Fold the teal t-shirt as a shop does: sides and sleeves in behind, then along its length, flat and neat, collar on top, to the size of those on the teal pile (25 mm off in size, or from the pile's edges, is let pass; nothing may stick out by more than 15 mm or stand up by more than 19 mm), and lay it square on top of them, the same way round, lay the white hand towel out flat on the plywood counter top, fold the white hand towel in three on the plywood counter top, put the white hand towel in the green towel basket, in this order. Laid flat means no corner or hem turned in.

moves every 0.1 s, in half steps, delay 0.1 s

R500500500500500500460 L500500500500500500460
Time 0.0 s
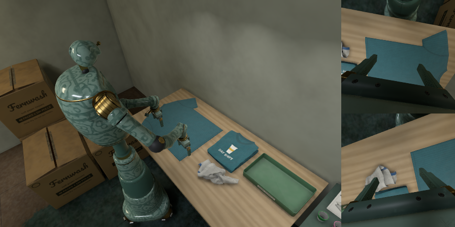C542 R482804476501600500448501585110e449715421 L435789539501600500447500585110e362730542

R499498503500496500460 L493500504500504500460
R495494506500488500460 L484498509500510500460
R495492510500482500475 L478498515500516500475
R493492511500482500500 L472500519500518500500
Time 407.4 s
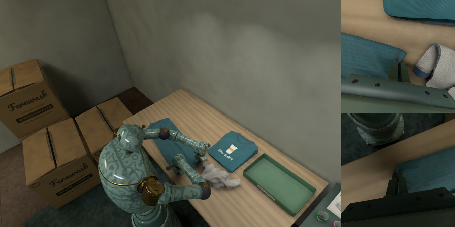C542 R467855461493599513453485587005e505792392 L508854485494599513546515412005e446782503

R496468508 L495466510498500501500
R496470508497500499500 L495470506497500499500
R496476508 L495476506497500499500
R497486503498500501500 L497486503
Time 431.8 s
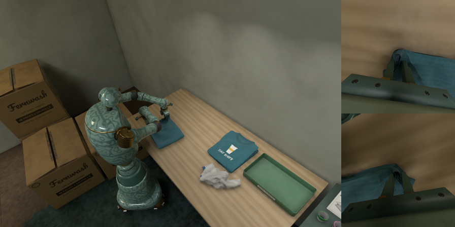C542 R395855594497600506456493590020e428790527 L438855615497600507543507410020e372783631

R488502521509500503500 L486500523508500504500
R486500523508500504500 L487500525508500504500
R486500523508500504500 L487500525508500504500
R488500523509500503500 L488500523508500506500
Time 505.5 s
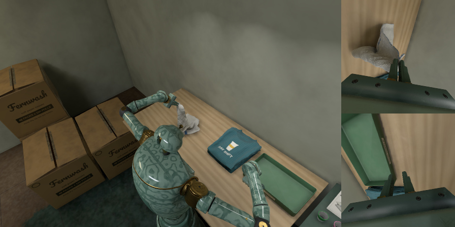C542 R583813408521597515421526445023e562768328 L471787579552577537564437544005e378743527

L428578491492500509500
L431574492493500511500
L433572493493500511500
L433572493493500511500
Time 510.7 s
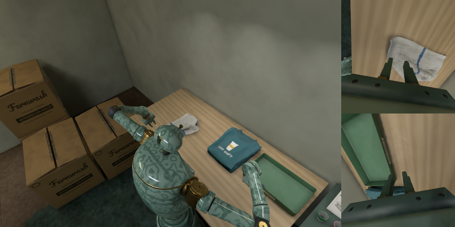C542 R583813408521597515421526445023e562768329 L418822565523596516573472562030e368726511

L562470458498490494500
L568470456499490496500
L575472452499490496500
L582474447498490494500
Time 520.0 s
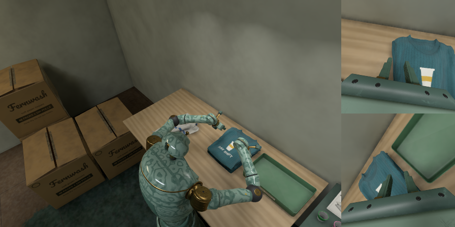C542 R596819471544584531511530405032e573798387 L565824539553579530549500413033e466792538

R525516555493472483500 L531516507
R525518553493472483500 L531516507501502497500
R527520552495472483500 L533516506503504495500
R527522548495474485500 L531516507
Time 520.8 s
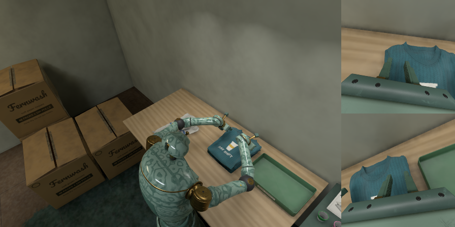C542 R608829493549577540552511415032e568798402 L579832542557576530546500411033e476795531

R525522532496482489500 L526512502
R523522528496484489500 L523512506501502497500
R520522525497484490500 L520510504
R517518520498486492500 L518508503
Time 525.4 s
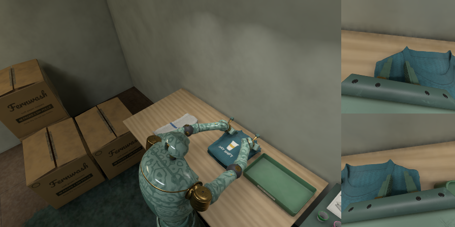C542 R620850506549575545568500427032e555798420 L592850548559575530545500411032e489799517

R497502499 L498502501
R499504498 L498504501
L499504498
R500502500
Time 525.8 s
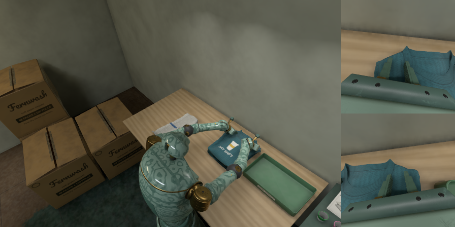C542 R620851506549575545568500427032e556798420 L592851548559575530545500411032e489799516

hold
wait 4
L500502500
hold
R498502501
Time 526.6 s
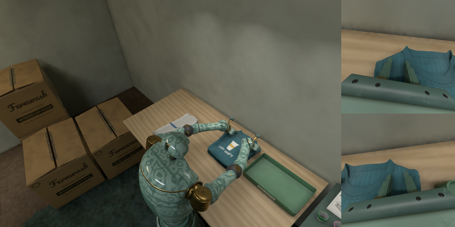C542 R620851506549575545568500427032e555798420 L592851548559575530545500411032e489799516

hold
hold
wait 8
R499502498500500500497 L498502501500500500497
hold
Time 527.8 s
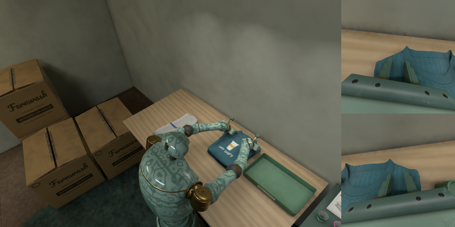C542 R620851506549574545568500427031e555798420 L592851548559575530545500411032e489799516

R500500500500500500497 L500502500500500500497
hold
R499500498500500500497 L500500500500500500497
R499502498
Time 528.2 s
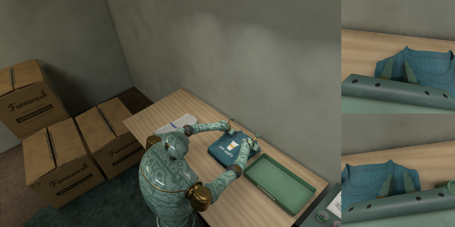C542 R620851506549574546568500427024e556798420 L592851548560575530545500411023e489800516

R501502497500502500497 L500502500500500500497
hold
R499500498498500501497 L498500501500500500497
L498500501
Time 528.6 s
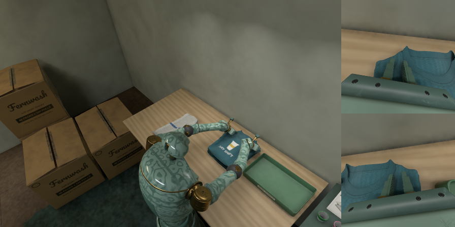C542 R620851506549574546568500426019e555798420 L592851548560574530545500411018e489800516

R502500499500500500497 L498500501501500502497
hold
R499500498500500500497 L500500500500500500497
hold
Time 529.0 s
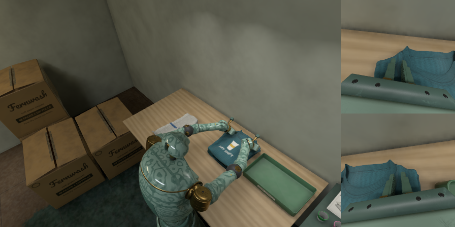C542 R620851506549574546568501427014e556798420 L591851548559575530545500411013e489799516

R499502498500500500497 L500500500500500500497
hold
R502500499498500501497 L500500500500500500497
hold
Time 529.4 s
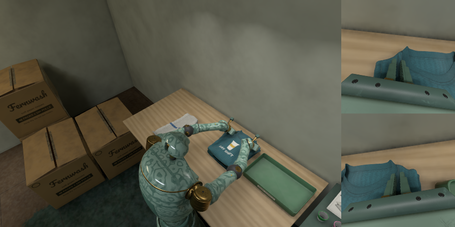C542 R620851506549574546568501427007e555798421 L592851548560575530545500411007e489799516

R499500498500500500497 L498502501500500500497
hold
hold
L498500501
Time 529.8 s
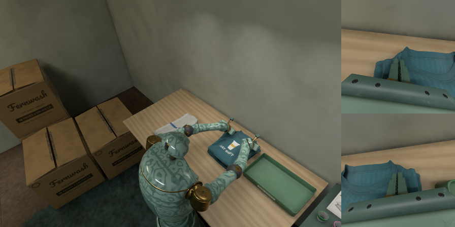C542 R620851506549574546568501427002e556798420 L592851548560574530545499411004e489800516

hold
L498500501503500501507
hold
hold
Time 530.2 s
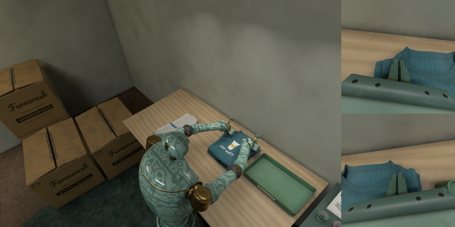C542 R620851506549574546568501427002e556798420 L592851548560574530545500411004e489800516

hold
hold
R496490495500500500497 L495490497500498500504
R491476492 L489478493
R486466490 L486466490
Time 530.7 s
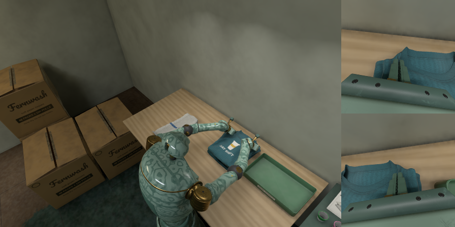C542 R619849505549574546568501427002e558799417 L591849547560574531545500411004e487800519

R484460488499500498504 L484460488
R483456486 L482456489
R483458486 L482456489
R484464490 L484462490
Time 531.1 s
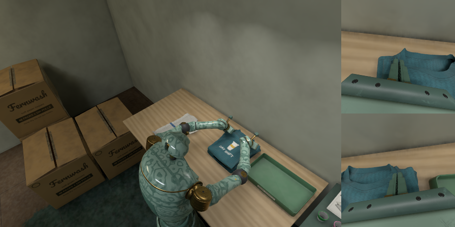C542 R616840503549574546568500427002e563799410 L587840545559574531545500411004e482798525

R487472491 L489470493
R494482494 L495482497
L497494499
hold
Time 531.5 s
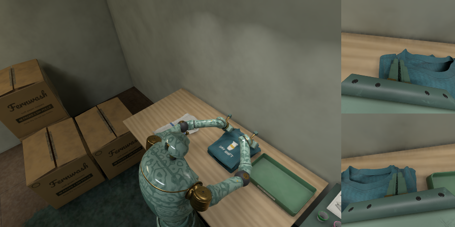C542 R614836502549574546568500427002e564799408 L585837544559574531545500411004e480797526

hold
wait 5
R489484491 L487484491
R476468482 L476466482
R468456477 L466454477
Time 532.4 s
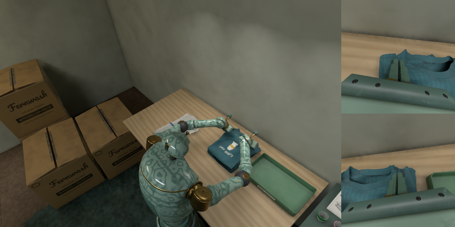C542 R613834500549574546568500427002e566799405 L584834543560574531545500411004e478796529

R463450474499500503500 L460448473
R460442471 L457442469
R454436466e520480471 L453436469498500501500
R451434465e520476471 L450432465e473466527
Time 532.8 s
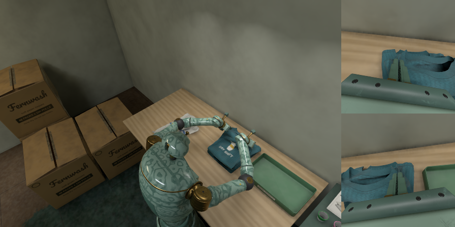C542 R604823495549574546568500427002e570796398 L575823536560574530545500411004e471793535

R451434465 L449430463
R451432465 L450430465
R452436467 L452434467
R456440467 L455438468
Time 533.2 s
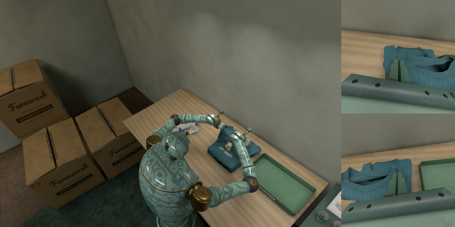C542 R593808487549574546568500427002e573791394 L564808529560574530545500411004e466785539

R460446471 L458444471
R465454475 L464452478
R473462481 L471460480
R484480490 L484478488
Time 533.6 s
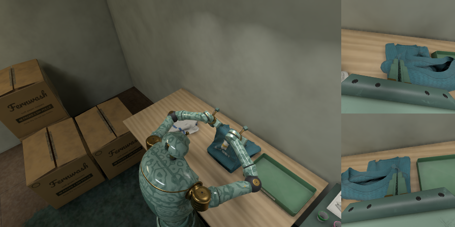C542 R585798481549574546568501427002e575785392 L556797523560574530545500411004e463779541

R494492495 L495492497
hold
hold
hold
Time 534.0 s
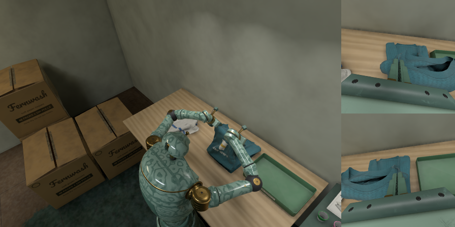C542 R584796481549575545568500427002e575784392 L555796522560575530545500411004e463778541

L497498499
hold
hold
B495500500
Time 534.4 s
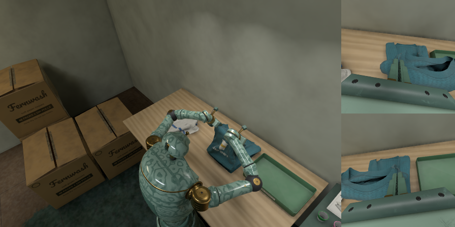C542 R584796481549575545568501427002e575784392 L555796522560575530545500411004e463778541

B485500500
R495496497499500498500 B474500500
B463500500
B452500500
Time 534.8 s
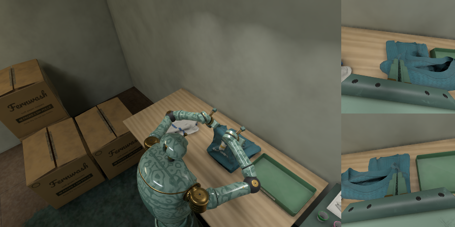C542 R578796476549575545568500426002e566784386 L548796518559575530545500411004e454778535

B445500500
B440500500
B437500500
B437500500
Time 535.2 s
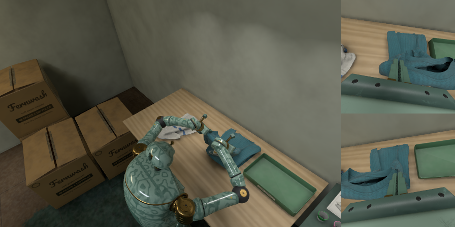C542 R557796462549575545568500426002e544784371 L527796503560575530545500411004e433778520

B439500500
B443500500
B450500500
B458500500
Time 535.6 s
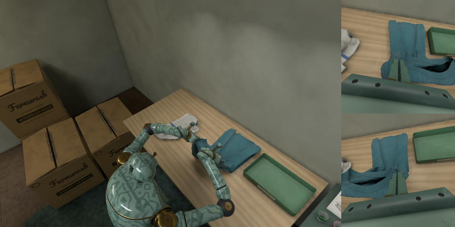C542 R535796446549574545568500426002e524784357 L505795488560574530545500411004e412778506

B468500500
B479500500
hold
hold
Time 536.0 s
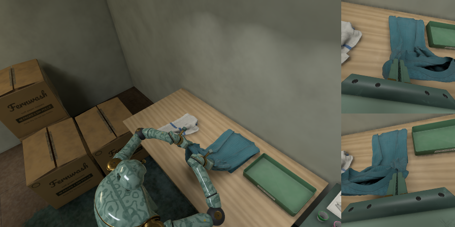C542 R524796439549574545568500426002e516784351 L495795481560574530545500411004e404778500

hold
hold
hold
hold
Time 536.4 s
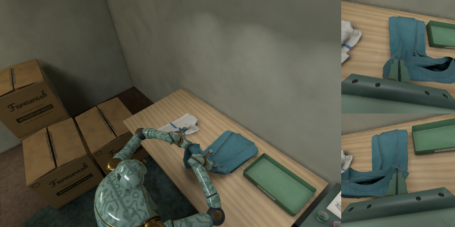C542 R525796440549575545568500426002e516784351 L496796481560575530545500411004e404778500

hold
hold
hold
hold
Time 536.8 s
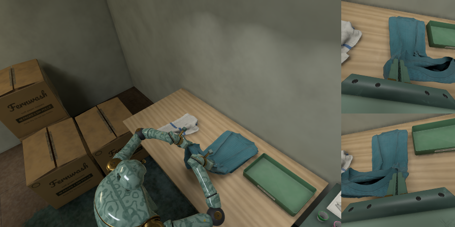C542 R525796440549575545568500426002e516784351 L496796481560575530545500411004e404778500

hold
hold
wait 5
R497506497499500503500 L497506497499500503500
R496516495497500503500 L496516495
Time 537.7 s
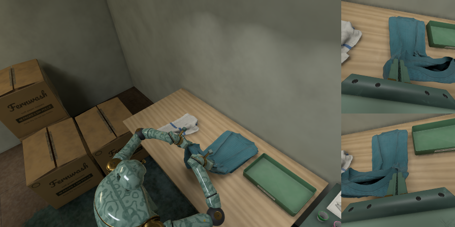C542 R525797440548575545568500426002e516784351 L495796481559575529545500411004e404778500

R496522493495500504500 L494522495497500505500
R493526490495500506500 L492524494498500507500
R488530487495500506500 L488528489496500508500
R485534486494500506500 L485534486496500508500
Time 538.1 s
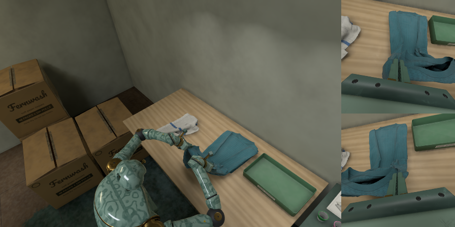C542 R523803438546578542568500426002e516786350 L494802479556578528545499411004e404780500

R483538484494500506500 L481538487497500509500
R478542482494500506500 L478540484497500509500
R475544479492500509500 L473546479497500509500
R469548474492498509500 L468552477495500510500
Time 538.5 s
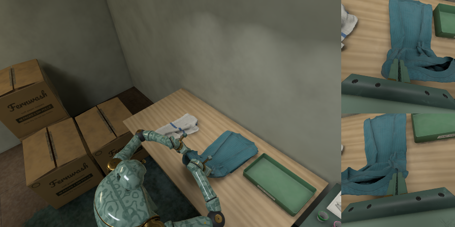C542 R519812434541583538568500426002e516789348 L490812476550583525545500411004e403783500

R460556471492500509500 L460554473495500510500
R451560465490500509500 L450558467495500512500
R446560462490500509500 L445560465495500512500
R444560461492500509500 L442562461495500512500
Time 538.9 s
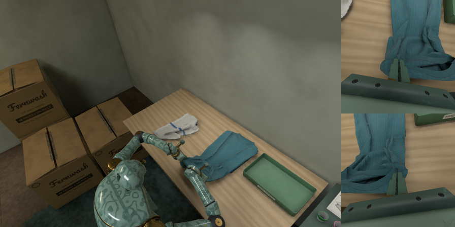C542 R509825427536587533568500426002e515795344 L480825469544587522545500411004e400788501

R446558460492500509500 L444558463495500510500
R449554463490500509500e493530490 L450554465495500510500
R452552467490500509500 L453552469495500510500
R457548469492498507500 L456548472495500510500
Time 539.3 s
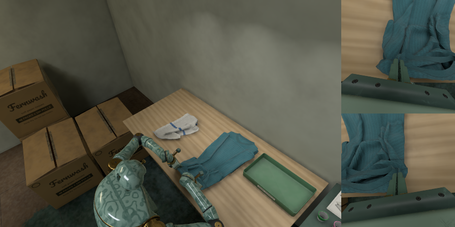C542 R498838419530591528567500426002e514801341 L468837461537591519545500411004e396793501

R462544472494498506500 L458544471495500510500
R463540474494500506500 L463540474497500509500
R465536475494500506500 L466536477499500509500
R470530478494500506500 L468532478498500507500
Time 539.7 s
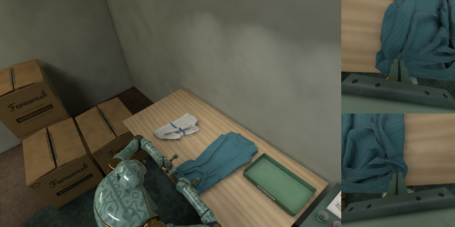C542 R489847414526594524568500427002e512805340 L460847455531594516545500411004e395797500

R473528481495500506500 L471528482495500506500
R478522484497500505500 L477522486497500505500
R486512490 L487512491
R494504495498500501500
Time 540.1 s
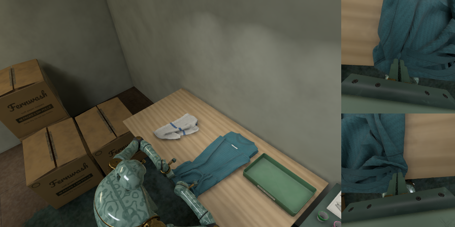C542 R485852411523595522568501426002e511808338 L456852452528595514545500411004e394800500

hold
hold
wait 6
R499498498500500500528
hold
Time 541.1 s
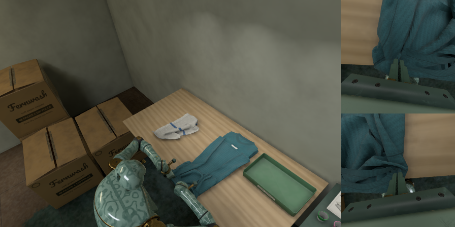C542 R485852411523595521568500426002e511808339 L456852452528595514545500411004e394800500

hold
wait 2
R500498500
hold
hold
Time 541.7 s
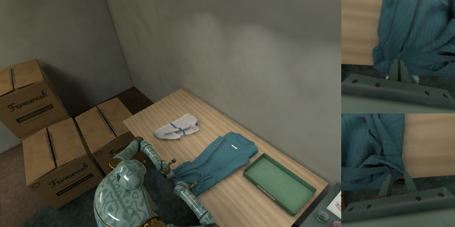C542 R485852410523595521568500426030e511808339 L456852452528595514545500411004e394800500

hold
R500496500
R497480499
R496462495
R496450493500498500500
R496442493
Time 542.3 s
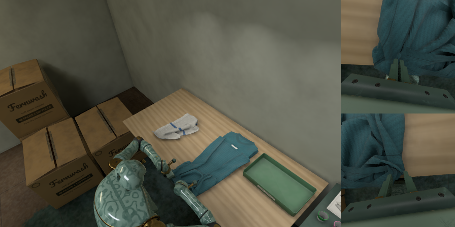C542 R485846410523595521568500426030e514802340 L456852452528595514545500411004e394800500

R496446495
R499456496
R499476496e504484505
Re499498504
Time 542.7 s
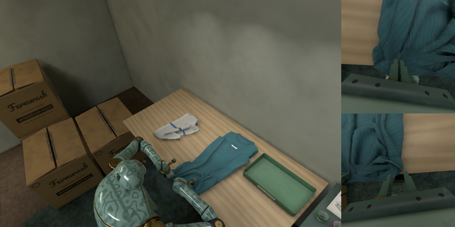C542 R484836409523595521568500427030e516795341 L456852452528595514545500411004e394800500

hold
hold
hold
R513500529498500501500 L499498498498500501500
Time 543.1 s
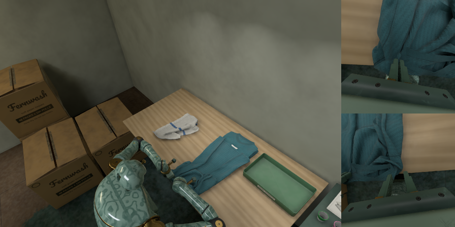C542 R484836409523595521568500427030e516795341 L456852452528595514545500411004e394800500

R527500561497500503500 L499496498
R536500577497500503500 L498494501501500502500
R540502582497500503500 L498492501501500502500
R545504591497500503500e475516560 L499492496499500503500
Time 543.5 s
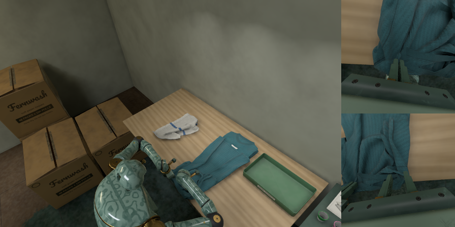C542 R492836424520596518568500427030e513796351 L455851452527595514545500411004e395799500

R546506595497500503500 L499494498
R547508597497500505500 L497494499498500501500
R545510591497500505500 L495492497499500503500
R540510582497500503500 L496492495499500503500
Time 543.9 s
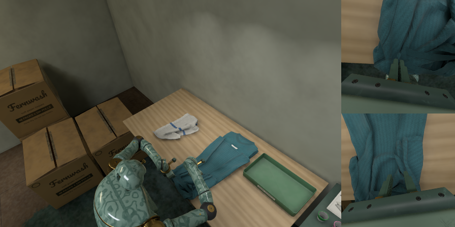C542 R502838445516598514568500427030e506798367 L455849452525596513545500411004e395798500

R536512570497500503500 L496492495499500503500
R529514552499500503500 L494494495499500503500
R522516537499500503500 L494494495497500503500
R517520526 L491494492497500505500
